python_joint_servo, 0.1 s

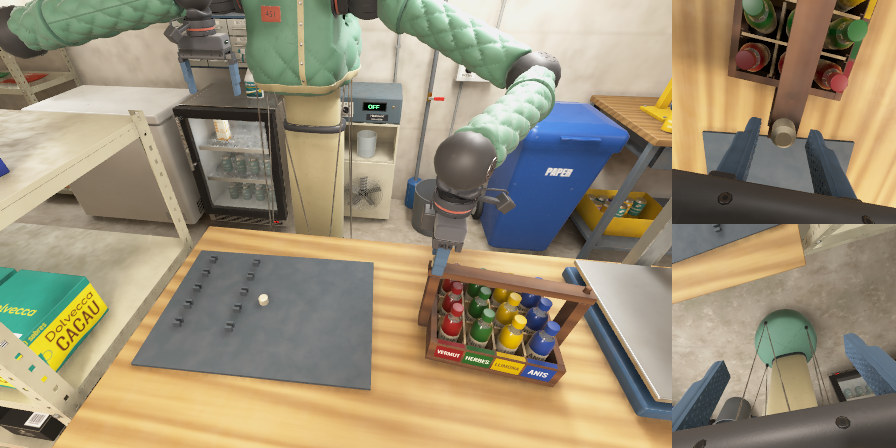R joints 79 44 -75 140 -90 101 -85, 488 -95 398, 0 0 -100, 0 -100 0, 110. L joints 55 58 -60 92 72 -90 115, 804 471 200, 0 0 -100, 100 -8 0, 44. Torso joints 919. Base. Camera 1276 360 643, -77 -14 -62, -18 98 -1
right.servo_j([1.377, 0.762, -1.310, 2.437, -1.574, 1.759, -1.485])
right.gripper.move(0.110)
left.servo_j([0.963, 1.007, -1.041, 1.605, 1.258, -1.573, 2.003])
left.gripper.move(0.044)
torso.move(0.919)
base.move(0.000, 0.000, 0.000)

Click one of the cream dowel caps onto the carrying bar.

left.servo_j([0.963, 1.007, -1.041, 1.604, 1.259, -1.574, 2.002])
left.gripper.move(0.045)
